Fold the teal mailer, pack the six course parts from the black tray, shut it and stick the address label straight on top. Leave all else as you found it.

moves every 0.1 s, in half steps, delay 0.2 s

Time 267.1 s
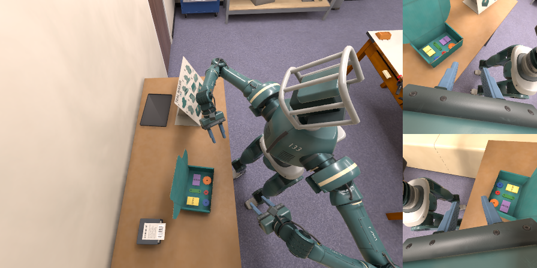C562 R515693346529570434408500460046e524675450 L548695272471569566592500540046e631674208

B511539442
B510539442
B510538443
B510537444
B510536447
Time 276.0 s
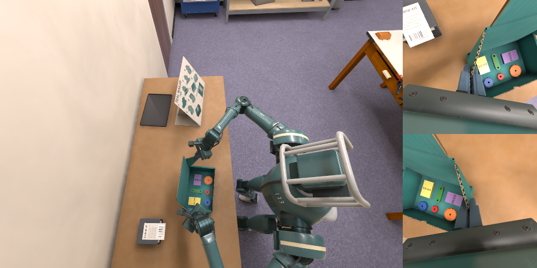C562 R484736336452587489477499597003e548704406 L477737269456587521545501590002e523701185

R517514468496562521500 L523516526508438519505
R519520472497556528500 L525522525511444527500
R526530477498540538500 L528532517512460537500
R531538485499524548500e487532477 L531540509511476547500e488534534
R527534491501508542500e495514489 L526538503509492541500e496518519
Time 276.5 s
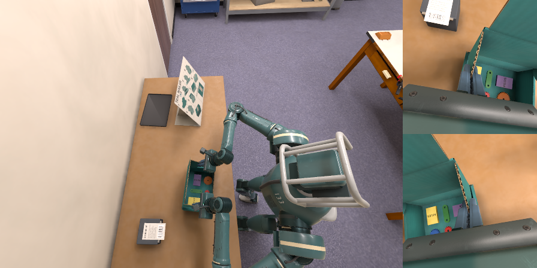C562 R488740330433573514522502597002e539708395 L483741275432573502501498600002e514705199

R516526498503500528500e498500496 L516530500503500528500e495504511
R512522497504496522500e489480491 L512526501500502522500e492482515
R513522494504496520500e473434475 L512526501500504520500e478436537
R514524496504496518500e453380443 L512526501500504518500e472386572
R508518503505498511500e461388440 L508520497500504514500e478398571
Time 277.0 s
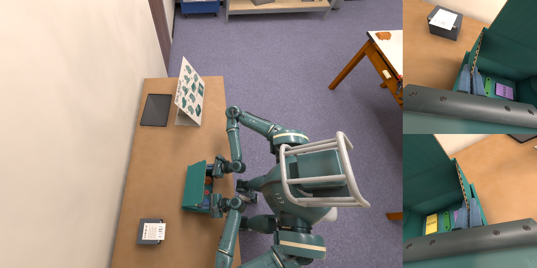C562 R493747329414548517523507597002e536705392 L488748275412548503500493600002e512702205

R505510506504498504500e482436464 L504512496e493446543
hold
hold
R500502500502500496513 L500504498498500496500
R502502504504496496500e502482500 L500504496496502496500e502490498
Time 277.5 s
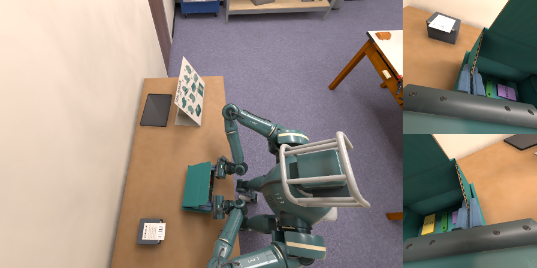C562 R494749329410541516521507598002e531690384 L489750274409541505502493600002e509689215

R507498507506494497500e504468498 L499506494494506497500e502482500
R525488503502498498500e499476492 L499506494492508497500e504470504
R544480495498508498500e492492481 L499506494492508497500e503466508
R554476498503522494500e478488450 L499504494492508497500e506460513
R553478508512532483500e479466438 L499504492494508497500e506460513
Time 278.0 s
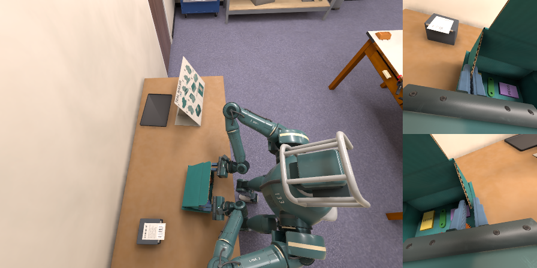C562 R499747329411543516520505598015e530686382 L489750273409541508508498600002e510683215

R535478542521520455500e521428506 Le507474509
R516480573523502431500e573426599
R493476585505484433500e620456656
R474474577485476451500
R461464571479470458500
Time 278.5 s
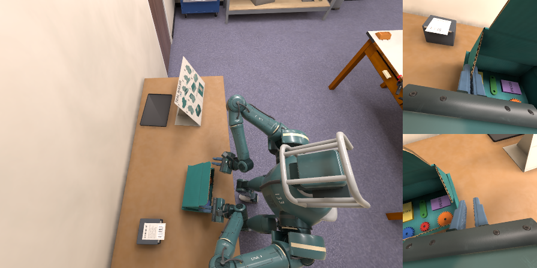C562 R507741341437571531526482595015e541673393 L489750273410541510512501599002e510678217

R456456557487466455500
R458446535497454456500
R467444512508438461500
R477442494514426466500
R482444484517422468500
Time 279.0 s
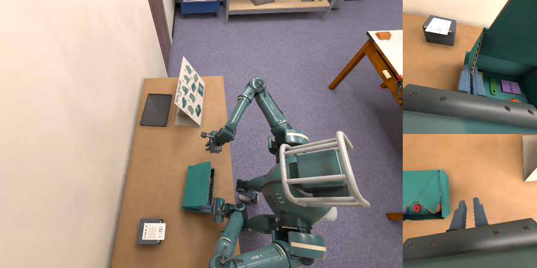C562 R497729354463593505483488598015e562672410 L489750273410541510512501599002e510678217

R485442473517420468540
R486442463515420470540
R488440447513418474540e447468439
R492442426508418477536e444468428
R494450408504426479500e443474420
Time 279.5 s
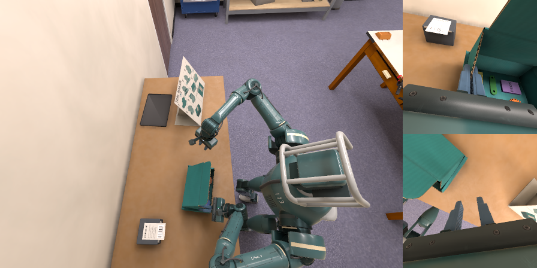C562 R493714345489599500420491559038e551666399 L489750273410541510512501599002e510678218

R491464396502444486500
R486478389501464492500
R483494383502480498500
R479504384500488500500
R475510384500490502500
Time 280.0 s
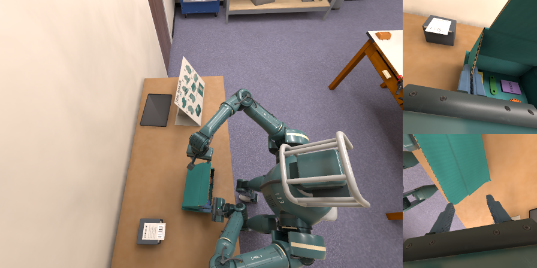C562 R491705318501600500402501518065e536661376 L489750273410541510512501599002e510678218

R466522395486494504500e470516427
R450544411456498507500e474544487
R457552438445500508500
R493548473464500506500
R527540489
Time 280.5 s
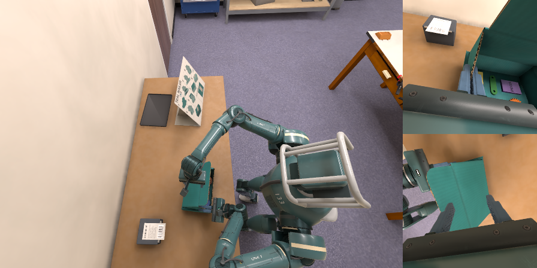C562 R481714293497597475401500513065e528668364 L489750273410541510512501599002e510678218

R540538494 L500504498500500498500
R534542496
R526548499
R520556500500500498500 L498502500
R512562501
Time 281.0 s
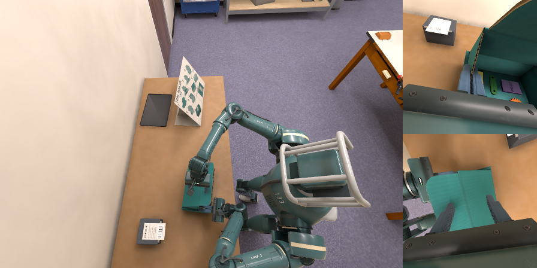C562 R490724291496596472401500513065e529672371 L489750272409541510512501599002e510678218

R498560502500500498500
R484558504501500494500
R477550507502500500500
R474544505504500518500
R479524506505500532495
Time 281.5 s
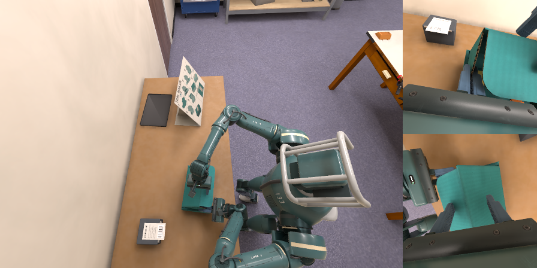C562 R488734291500596472401504513066e527679371 L489751272410542510511502599002e510678218

R479516506504500538500
R475516507504500540495e511476509
R473516509506502538500
R473516509506502538495
R473514509506500536500
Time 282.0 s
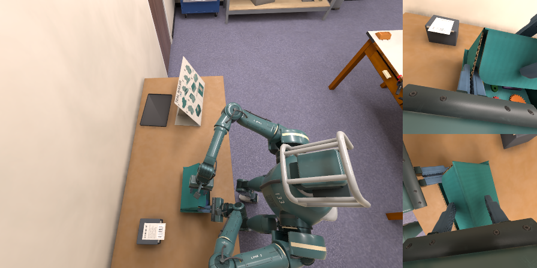C562 R486736291474593475404477513059e529674373 L488751272409542507509502600003e510679218

R475514509505500530495 L511496505502508498505
hold
R477514511503502512495
L515496504
R481514510503502506495 L515496504504510500505
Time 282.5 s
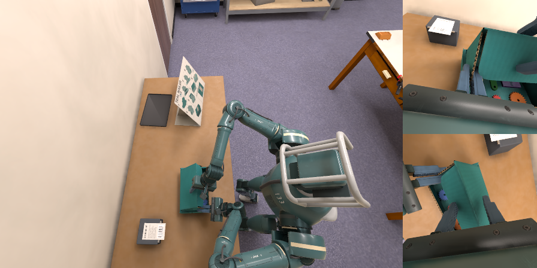C562 R484736291459588476409461512048e530671373 L487751272409542506507503600005e510679219

hold
R481512510503502506495 L514496502502508500500
hold
R489506505503502506495
R494502503 L508498501502506500505
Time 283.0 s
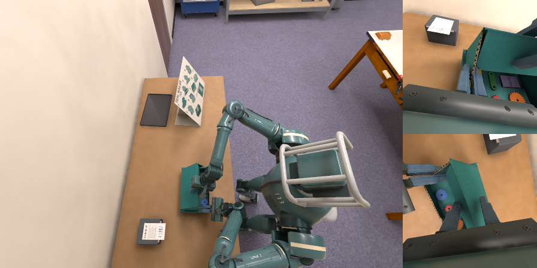C562 R482737292458588477409460512040e530671373 L488750272410542508509502600004e510678218

R494500503500502502495 L506500501
R494502503 L504500502500504500505
R494500503500500502495
hold
R494500503500502502495
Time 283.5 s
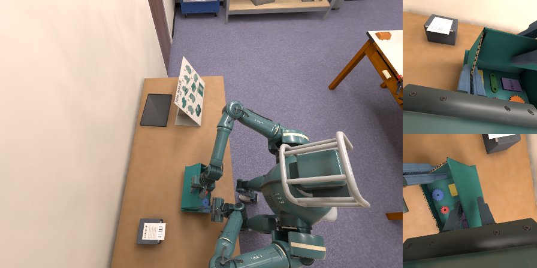C562 R482737292457587477410459512026e530671373 L488750272410543508510502599003e510678217

R494500503500502502500
R494500501500500502495 L506502501
hold
R496500502500502500495 L506502501502502502505
hold
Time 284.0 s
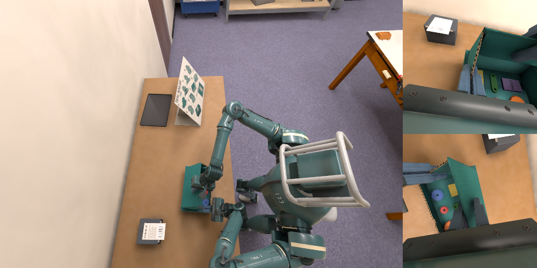C562 R482737292457587477410458511017e530671373 L488750272410543508510502599002e510678217

R496500502500502500495
L504502502
R496500500500502500496
R496502500500502498505
hold
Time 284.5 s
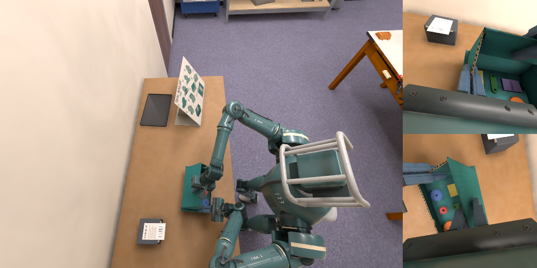C562 R482737292455587478411457512013e530671373 L488750272410543508510502599002e510678217

R496502502
hold
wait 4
R504500500500502496521 L506504503506498499514
R512500499 L511502505510490499500
R518500500499500494500 L528490503508484501500
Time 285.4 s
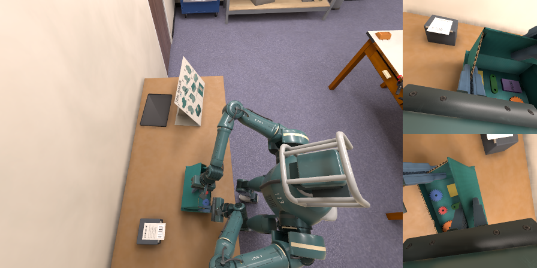C562 R482737292455586478411457512015e530671373 L489750273410543508509500600008e510678217

R516498500500500496500 L546480499504480502500
R510498501 L557478492496474496500e490506551
R506500499500500498497 L554478478484468486500e498482553
L525478449467480455500e520442464
R502502500500500498510 L497480422462498428500e551422364
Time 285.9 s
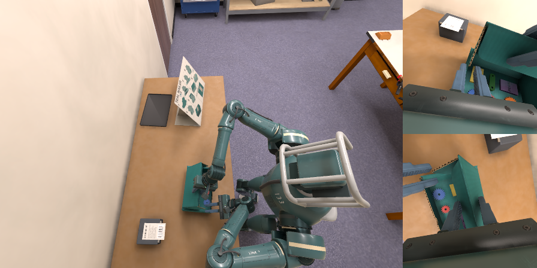C562 R485736292457588478410459512034e531671373 L500746271412546489489501599016e508680227

R508510497 L473476416484516431500e584434310
R514518496502500496500 L460474432509528451500e603476306
R518524498499500494511 L447472439520532466507e612516327
R520530498499500494500 L427474440521532474500e605538360
R520534498499502494500 L409478444520536484500
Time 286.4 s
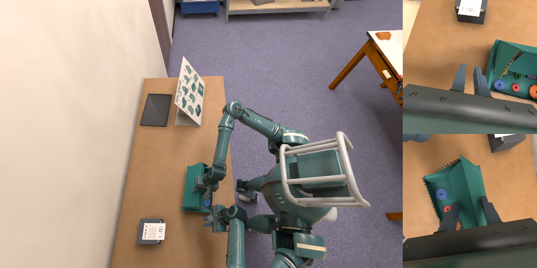C562 R488739292460589477409461512053e530671373 L493739253442581494508513599017e529670185

R520538498499500492497 L392490451525544505500
R516540498499500490506 L387506458529544523500
R512536499499500490500 L389524460521530524500
R508530499499500490500 L395536463510516515500e487512506
R508526499499500488500 L398548469e460502524
